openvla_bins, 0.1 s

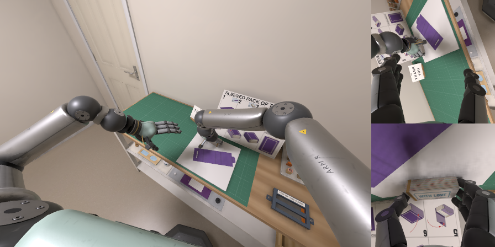R 177 97 801, 36 31 88, -76 -46 46, 95, tips 0 -58 145, 23 54 147, 0 54 147, -23 48 147. L -91 69 570, 62 34 71, -69 68 27, 126, tips 0 76 145, 23 -74 147, 0 -74 147, -23 -74 147. Base. Camera 671, 0 -71 -70

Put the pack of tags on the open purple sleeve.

128 127 127 128 128 128 162 128 128 128 128 128 128 128 128 128 128 128 128 128 128 128 128 128 128 255 128 128 128 128 128 128 128 128 128 128 128 128 128 128 128
